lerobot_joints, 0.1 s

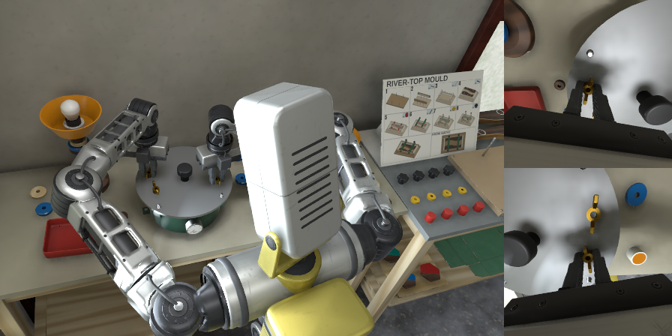R joints 98 18 -90 89 -83 92 -111, 450 -31 909, 0 0 -100, 4 -100 0, 17. L joints 106 24 -107 72 107 -85 16, 538 138 909, 0 0 -100, -48 -88 0, 17. Torso joints 309. Base. Camera -272 316 1769, 60 -38 -71, -44 -89 11
{"right_j1.pos": 97.9, "right_j2.pos": 18.1, "right_j3.pos": -90.1, "right_j4.pos": 88.7, "right_j5.pos": -82.5, "right_j6.pos": 92.5, "right_j7.pos": -111.3, "right_grip.pos": 15, "left_j1.pos": 106.2, "left_j2.pos": 24.2, "left_j3.pos": -106.8, "left_j4.pos": 71.7, "left_j5.pos": 107.2, "left_j6.pos": -85.3, "left_j7.pos": 15.9, "left_grip.pos": 15, "t1.pos": 309.1, "forward.pos": 0.0, "left.pos": 0.0, "turn_left.pos": 0.0}

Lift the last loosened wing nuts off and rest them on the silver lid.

{"right_j1.pos": 97.9, "right_j2.pos": 18.1, "right_j3.pos": -90.1, "right_j4.pos": 88.8, "right_j5.pos": -82.5, "right_j6.pos": 92.5, "right_j7.pos": -111.3, "right_grip.pos": 31, "left_j1.pos": 106.2, "left_j2.pos": 24.2, "left_j3.pos": -106.8, "left_j4.pos": 71.7, "left_j5.pos": 107.2, "left_j6.pos": -85.3, "left_j7.pos": 15.9, "left_grip.pos": 31, "t1.pos": 309.1, "forward.pos": 0.0, "left.pos": 0.0, "turn_left.pos": 0.0}
